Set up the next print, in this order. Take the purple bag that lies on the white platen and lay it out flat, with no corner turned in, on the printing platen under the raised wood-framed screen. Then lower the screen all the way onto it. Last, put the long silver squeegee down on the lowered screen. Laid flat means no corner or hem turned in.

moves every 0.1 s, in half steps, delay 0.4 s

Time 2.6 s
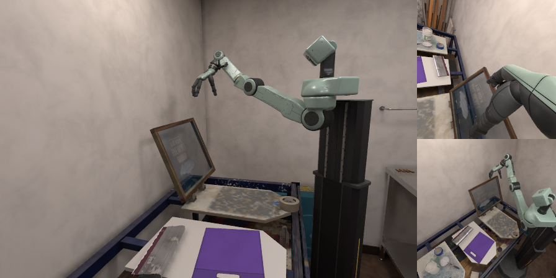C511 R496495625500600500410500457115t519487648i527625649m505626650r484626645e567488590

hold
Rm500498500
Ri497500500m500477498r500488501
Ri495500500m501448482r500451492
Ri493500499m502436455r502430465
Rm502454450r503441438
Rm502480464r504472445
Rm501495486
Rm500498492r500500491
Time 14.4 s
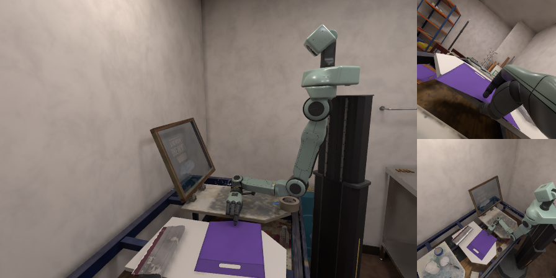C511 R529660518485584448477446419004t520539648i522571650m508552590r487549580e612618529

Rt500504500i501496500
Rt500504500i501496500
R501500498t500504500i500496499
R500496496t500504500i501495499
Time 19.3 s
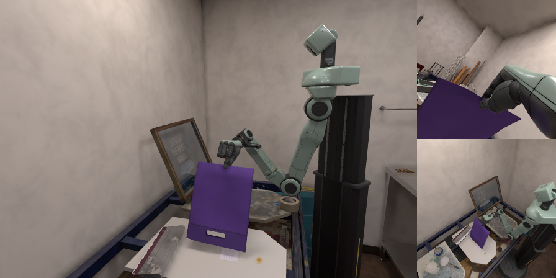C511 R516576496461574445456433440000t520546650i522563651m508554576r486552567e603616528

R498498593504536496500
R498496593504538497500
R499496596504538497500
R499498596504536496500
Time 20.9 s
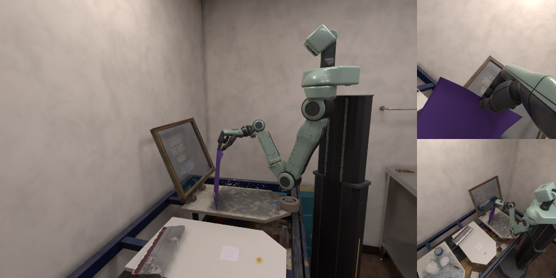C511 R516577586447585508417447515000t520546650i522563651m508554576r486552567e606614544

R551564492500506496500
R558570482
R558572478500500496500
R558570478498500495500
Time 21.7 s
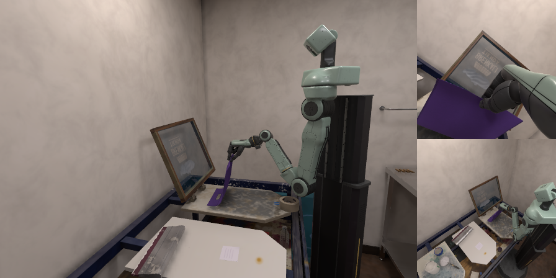C511 R534600593456588516417453529000t520546650i522563651m508554576r486552567e625619523

R564564476497500492500
R563564478497500492500
R558564478497500492500
R553566480497500492500
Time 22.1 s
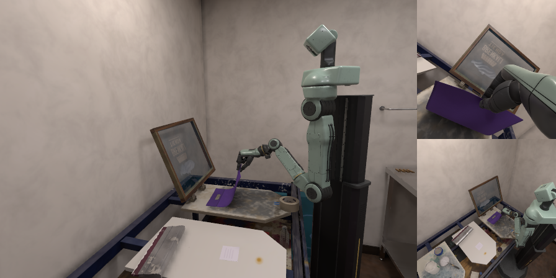C511 R549615588459590515415457530000t520546650i522563651m508554576r486552567e634619507

R548566484497500492500
R546564485497500492500
R541564485497500492500
R539562486497500492500
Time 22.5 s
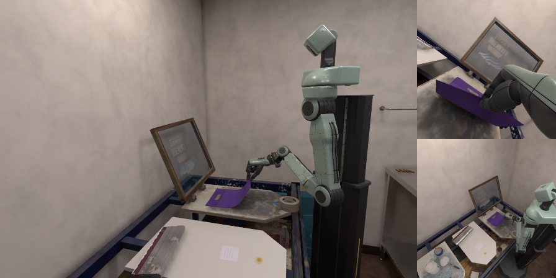C511 R562629583464592513413462531000t520546650i522563651m508554576r486552567e636616492

R535554489496500494500
R528548489496500494500
R520542492499500493500
R513534496498500495500
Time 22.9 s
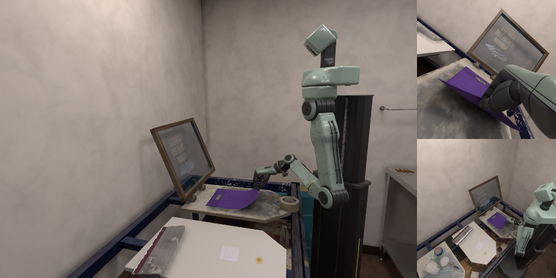C511 R572644580468594511411466531000t520546650i522563651m508554576r486552567e634614484

R510524498
R507516499499502497500
R503508499
R501502498501500498500
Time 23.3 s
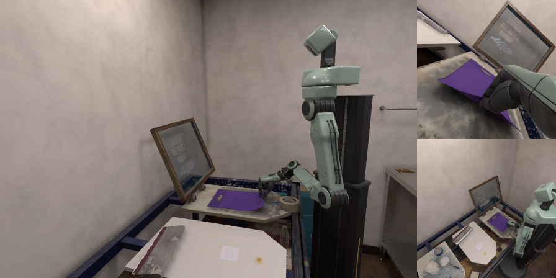C511 R578654578472596510410470532000t520546650i522563651m508554576r486552567e632613482

hold
hold
R503500499t501517495
Rt500507497i501495498m500499503r500499503
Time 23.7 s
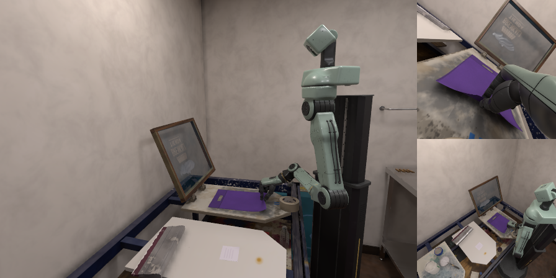C511 R579657577473596509410472533000t520546650i522563651m508554576r486552567e632613481

R505498498t500489499i498517502m500499507r500497508
R505496498t500479499i498527500m500498510r500499509
R505490498t500474499i498525499m500499509r500497508
R505482498t500483499i499517497m500500507r500499506
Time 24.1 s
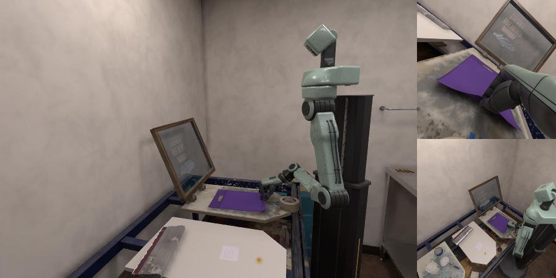C511 R580657577474596510410472532000t520546650i522563651m508554576r486552567e631612481

R504470497m500500503
R500458500m500501502
R492446503
R483436507
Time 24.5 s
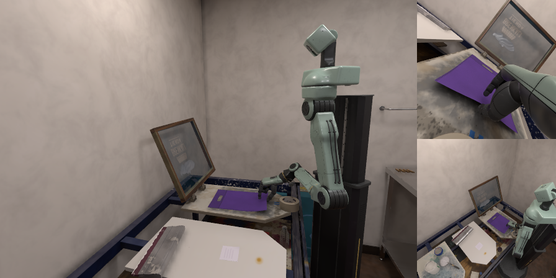C511 R581656577474596510410472532026t520524649i520586651m508552587r487549577e630612480

R477434511
R474436512
R479452507
R487470504
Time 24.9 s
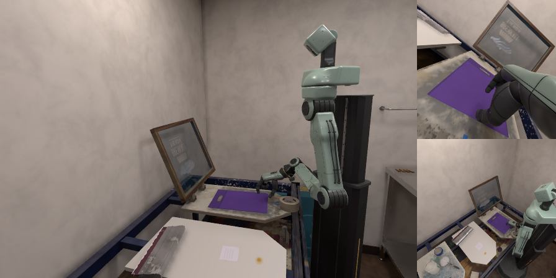C511 R580645577474596510410472532033t520520648i520592650m508553589r487548580e632613483

R495486502
hold
R500500500
hold
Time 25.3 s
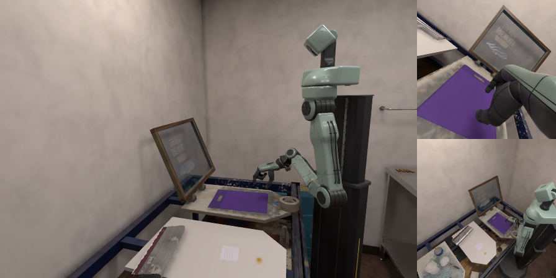C511 R575633579474596510409472532033t520520648i520592650m508553590r487548580e634615489

Ri500501500
Rt499497501i500505501m500500505r500500501
Rt499487502i502514502m499503524r500498515
Rt500476501i505526500m497529549r499509543
Rt500473499i506526498m497556551r497553562
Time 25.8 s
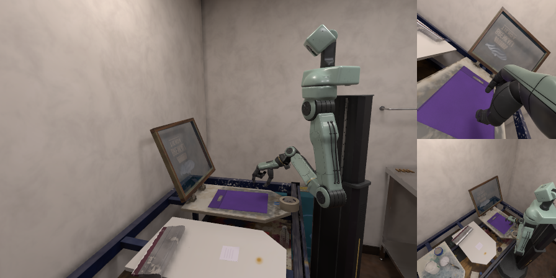C511 R575632579474596510410472532033t520520648i520592650m508553590r487548580e634615489

Rt501480497i505515498m499566533r498572547
Rt500490498i503508499m500545511r499559520
Rm500522501
Rr500513499
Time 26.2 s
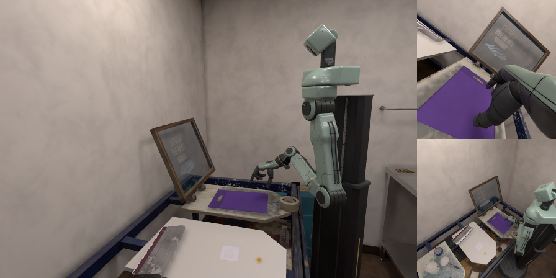C511 R575632579474596510410472532069t519502650i523613651m506566629r485550612e634615489

Rr500509499
R497502501t500502501i500498501m500499500r500500499
R491508509500498496500t500505501i500495500m500495499r500493499
R480516521501496489500t500508501i500492500m500491500r500489500
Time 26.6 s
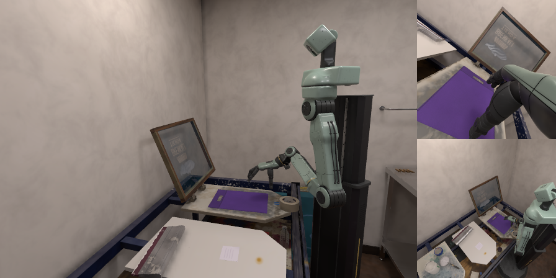C511 R575632579474596510410472532115t519487647i527624649m505625650r484620646e634615489

R465530538503492481500t500510501i500491500m500490500r500490500
R448542554505490476500t500510500i500491500m500489500r500489500
R434544561507490472500i500490500m500489500r500489500
R424538558510488471500t500504499i500489500m500489500r500489500
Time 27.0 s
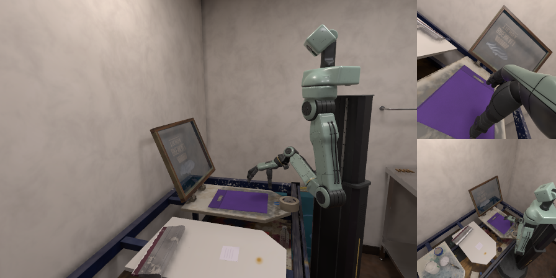C511 R573633580476597510409474531112t519490648i527619650m505622650r484618645e634616491

R416526552512488472500t500503498i500489500m500489500r500489500
R409516543514490476500t500506500i500489500m500489500r500490500
R401506535515490479500t500509500i500495500m500489500r500495500
R399500527517490480500t500510500i500495500m500495500r500497500
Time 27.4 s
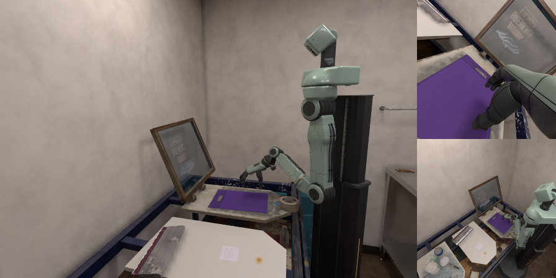C511 R562643592495599512403492524086t519502649i527607650m505608650r484604645e633619508

R397490517518490482500t500511500i500496500m500496500
R397482508519492485500t500499500i500499500m500499500
R397474500518492487500t501507499i500494499m500496499
R399470492519492489500t500501500i500499500m500499500
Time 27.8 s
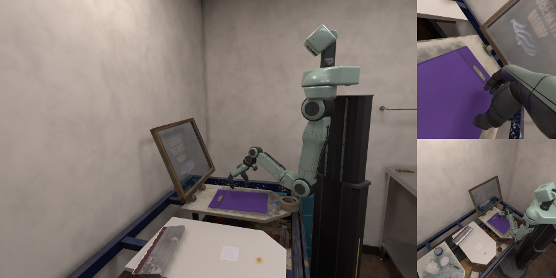C511 R539645602514596524402511515065t519511649i527596650m505594650r484594646e617618531

R402466486519492489500t500505500
R405464479518492491500t500508500i500497500m500499500
R408458469519492494500t501518498i500491499m500496499
R413454463518492496500t500501500i500501500m500501500
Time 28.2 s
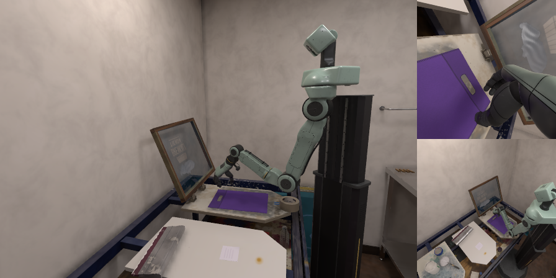C511 R520641604523590536403519512055t520516649i527591650m505591649r484593646e604615537

R416452458517494497500
R417450456517494497500t499491501
R419450452517492497500
R422450451517492497500
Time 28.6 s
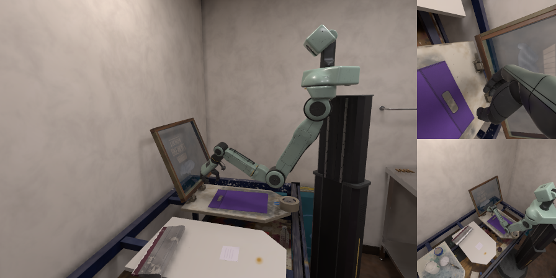C511 R497631598526582551404525510039t520529648i527586649m505589649r484593646e583607538

R428448448517494497500
R435444442516494499500
R441442434515494501500
R445440432514494503500
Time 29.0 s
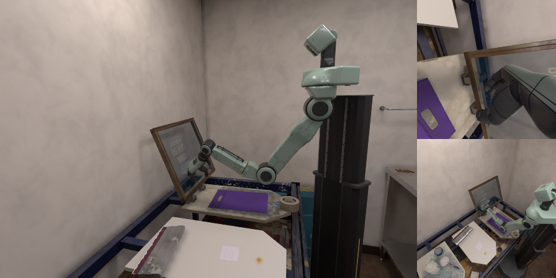C511 R481621589526575561404527509052t519521649i527592650m505592650r484593646e573602535

R448440431514494503500
R448440429514494503500
R448442431514494503500
R448444435514494503500
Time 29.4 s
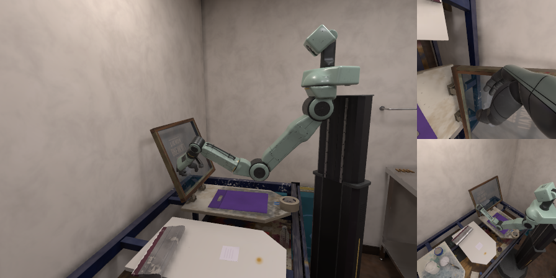C511 R467608577524566571404526508052t519520649i527592650m505592650r484593646e561594528

R446450452513494502500
R444462474510496503500
R440476503506498501500
R437486527
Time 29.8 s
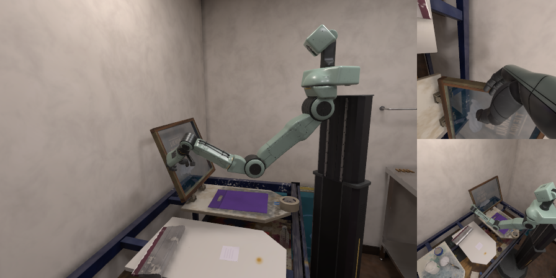C511 R453593560519557580403523507052t519520649i527592650m505592650r484593646e550583517

R439494541
R443500545499498502500
R457502536
R471500526
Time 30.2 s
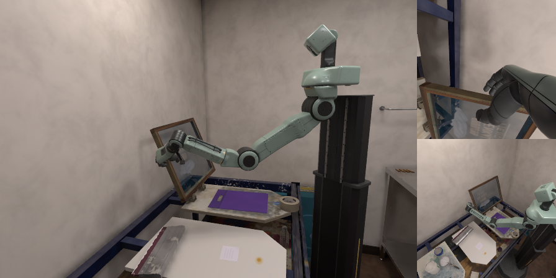C511 R440587559518553583403523507052t519520649i527592650m505592650r484593646e541570515

R485500512
hold
hold
hold
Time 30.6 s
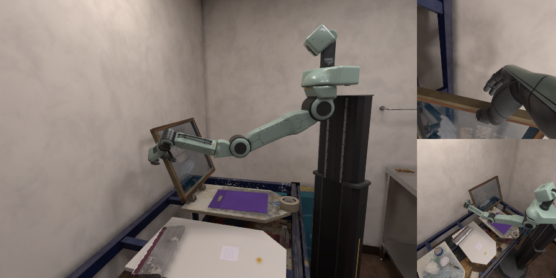C511 R430587567518553583403523506052t519520649i527592650m505592650r484593646e534557519

R504500513
R511500528
R516502539
R516500544
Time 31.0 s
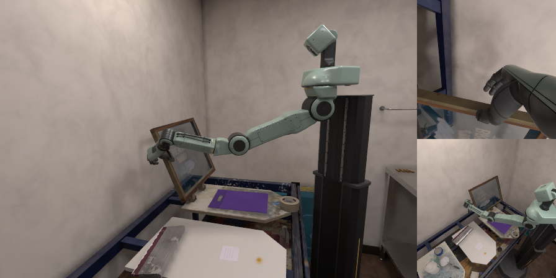C511 R430587567517553583403522506052t519520649i527592650m505592650r484593646e534557520

R513498540
R514498530t500501500i500499500m500499500r499499500
R529492505503502504500
R545482487506506510500t500502500i500498500r500498500
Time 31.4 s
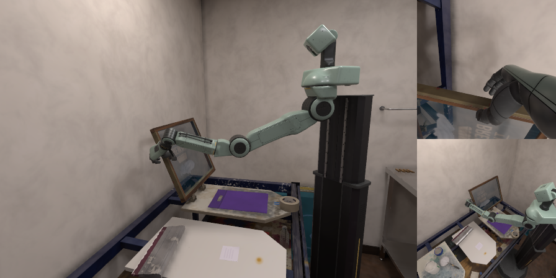C511 R432587574517553583403522506052t519520649i527592650m505592650r484593646e535560522

R557480475509508513500t500503500i500499500r500499500
R567478469510512516500t501509498i500494499m500496499
R575480466512514517500t501518496i500489498m500494498r500497499
R578484465512516520500t501519496i500487498m500493498r501496499
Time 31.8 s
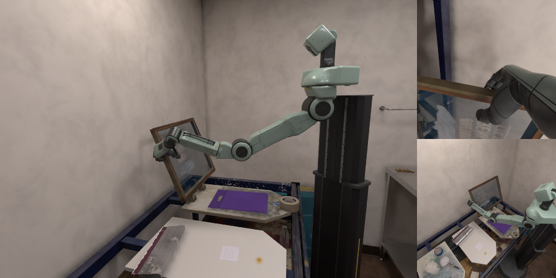C511 R437586578516553583402520507052t519521649i527592650m505593650r483594646e538566525

R579488464512518522500t501519496i500487498m500493499r501496499
R578492465510520521500t499487503i500502501m500500501r500497500
R577496467509520522500t499483503m500501502
R578500470508520524500t499482503i500503501
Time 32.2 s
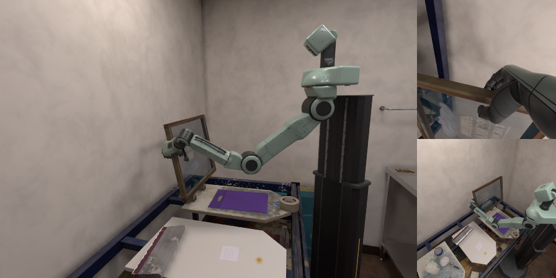C511 R453581571517549586402503517030t520537646i527586649m505588648r484591645e552585519

R581510474506518523500t500494501i500501501
R584518475503518524500t500501500i501500500
R584526475502518523500i500499499
R582532474502518523500t500504499
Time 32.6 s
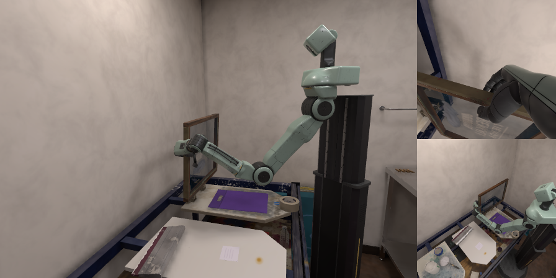C511 R471580564519547586406484530045t519523649i527587650m505588650r484588645e564597513

R579538477500520522500t500507499
R576542478497520523500t500508499
R573548479496518525500
R571554480496518525500t499504499m500499499r500499500
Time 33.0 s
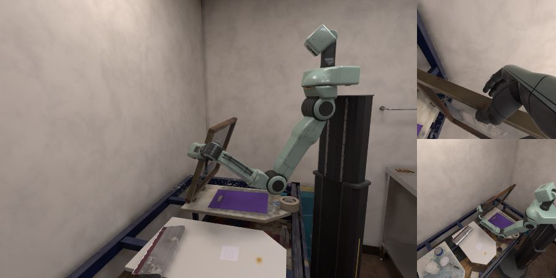C511 R490586559521550584415467541049t520520649i527587650m505588650r484588645e580607511

R567558482495520524500t500506499m500498499r500497500
R563562482491520522500t500513498i500496500m500496499r500495500
R560566483488518523500t501524496i500491499m500494499
R555570485488518523500t501526495i500490498m500494499
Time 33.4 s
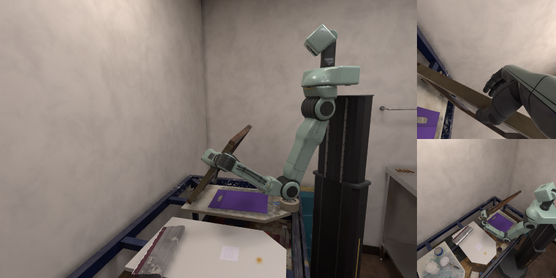C511 R505595554521555580427454551048t520520649i527587649m505588650r484588645e591612511

R549574487488518523500t501526494i500490498m500495499
R542576488486516522500t501515496i500497499m500499499
R537576489486514522500t501513497i500496499m500499499
R532574489486514522500t501514496i500494498
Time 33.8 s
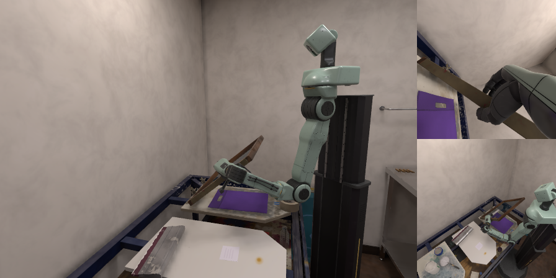C511 R520610550520564574444446563035t521528648i527581649m505583649r484583645e605617512

R534570486486510520500t502517495i500493498m500498499
R535562484487508518500t502518494
R526550484492506516500t501520494i500489497m501493499r500497500
R516540486495502513500t498517495i500487497r500494500
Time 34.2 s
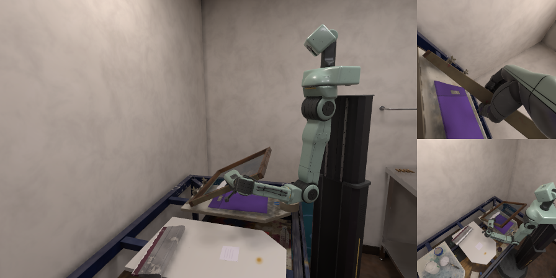C511 R531629547515575565463443574022t520536646i527576647m505580648r484583645e618619515

R509534487495500511500t497517495i500486497m500493500r500494500
R506526488493502510500m500493499
R504520488487502507500t496520493i500488497
R503514490484502505500t496522491m500494498
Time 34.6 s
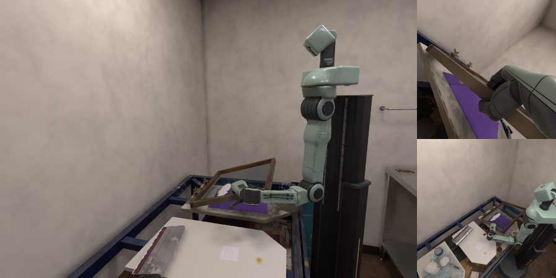C511 R537642545507579560473443578016t524541646i527575647m506577647r484580645e625620517

R501512489479500505500
R500512491476500503500
R499514493475502505500
R499514493475502505500
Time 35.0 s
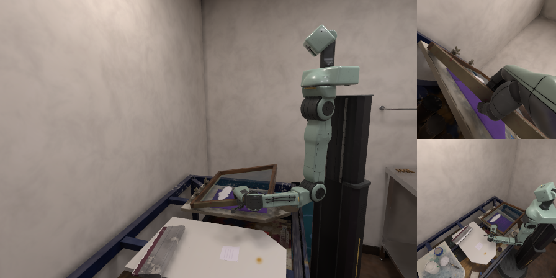C511 R538648544504583556479446581020t524537647i527575648m505578649r484576645e627620518

R497516492476500503500
R497516492478500504500t496528490
R498516495481500506500
R498518495486498506500
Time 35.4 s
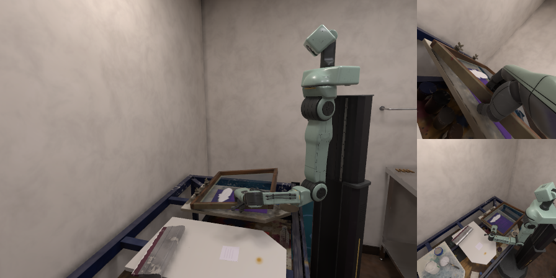C511 R538652543501589546482455587025t523533648i527576649m505580649r484576645e628620518

R498516495491498504500
R498512495496498504500t496523493i500488496m501495499
R498510495496496504500t498508498i500496499m500499500
R497506496496496504500t500499500i500499500m500501500
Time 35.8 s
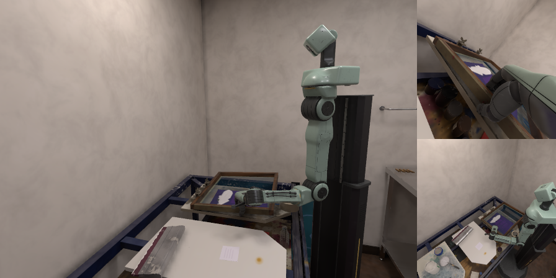C511 R538657542498593536485464592027t523532648i527578649m505578648r484576645e630620519

R497500496i500500499m500502500r500501500
Rt500499500i500500499r500502500
Rm500503501
Rt500497500i500501500m500504501r500504500
